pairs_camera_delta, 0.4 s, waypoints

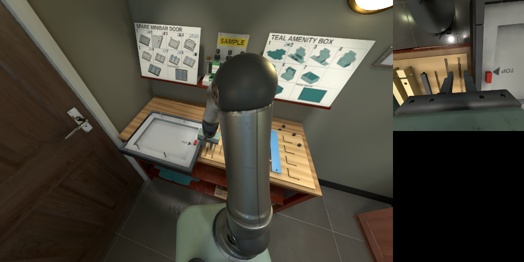R 64 89 746, 0 65 76, -95 -24 20, 25. Base. Camera 697, 0 -66 -75

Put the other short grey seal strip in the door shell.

position x=+129 y=-6 z=+21 rotation rx=+0.1 ry=+0.0 rz=+0.0 | base forward=+0 left=+0 turn_left=+0.0
